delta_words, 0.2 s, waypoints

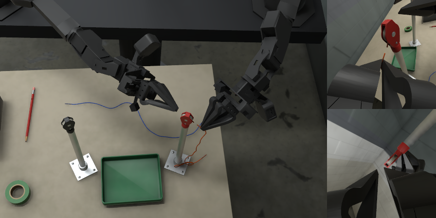R 58 864 440, 79 -12 -59, 43 80 41, 12. L 136 914 415, -65 47 -60, -25 61 75, 2. Camera 1178, 4 89 45, 100 -4 0

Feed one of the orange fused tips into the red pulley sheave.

R tipaway 0 L right 0 tipaway 0 close 1
